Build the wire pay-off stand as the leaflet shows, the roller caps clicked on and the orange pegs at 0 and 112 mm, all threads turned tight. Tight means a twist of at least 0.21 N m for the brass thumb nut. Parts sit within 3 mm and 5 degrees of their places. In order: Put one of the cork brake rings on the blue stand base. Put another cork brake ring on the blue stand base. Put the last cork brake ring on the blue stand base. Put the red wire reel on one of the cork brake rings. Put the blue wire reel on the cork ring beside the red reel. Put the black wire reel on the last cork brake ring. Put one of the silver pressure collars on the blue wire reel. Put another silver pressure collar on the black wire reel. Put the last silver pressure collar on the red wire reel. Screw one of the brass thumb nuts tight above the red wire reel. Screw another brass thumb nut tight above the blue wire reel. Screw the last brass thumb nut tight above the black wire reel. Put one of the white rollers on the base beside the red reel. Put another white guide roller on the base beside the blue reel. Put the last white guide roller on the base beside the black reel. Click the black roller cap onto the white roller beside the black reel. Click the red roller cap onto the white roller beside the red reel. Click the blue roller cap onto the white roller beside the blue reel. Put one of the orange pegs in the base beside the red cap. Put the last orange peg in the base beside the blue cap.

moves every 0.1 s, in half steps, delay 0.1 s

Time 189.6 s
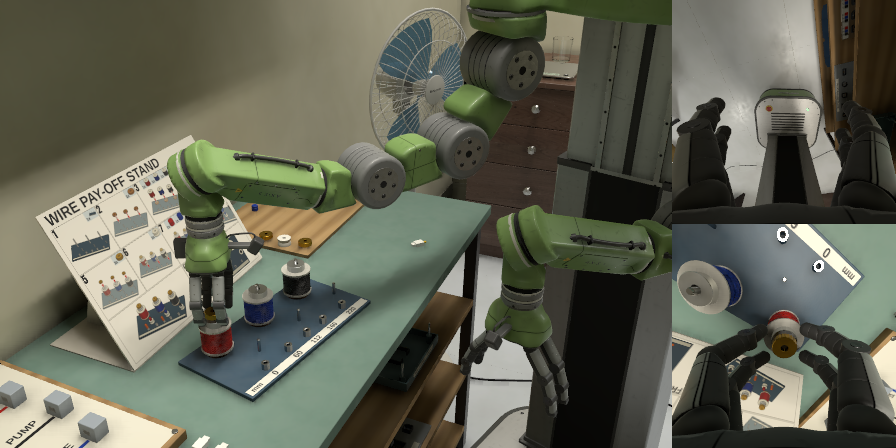C526 R450663503500600500519500402035t518475647i518526646m482526646r482475646e517619537 L569679472500600500426500567126t518574647i518426647m482426647r482574647e640631498

R508496507500398500500
R508498509500398500500
R504498512500400500500
R500496513500398500500
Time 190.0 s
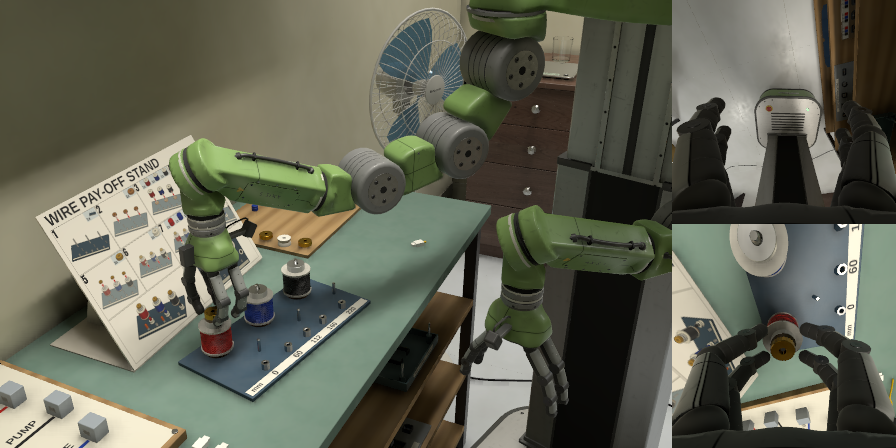C526 R451663504500600499576500435035t518475647i518526646m482526646r482475646e517621538 L569679472500600500426500567126t518574647i518426647m482426647r482574647e640631498

R496498511500398500500
R492498510500398500500
R489498507500398500500
R491498503499406502500
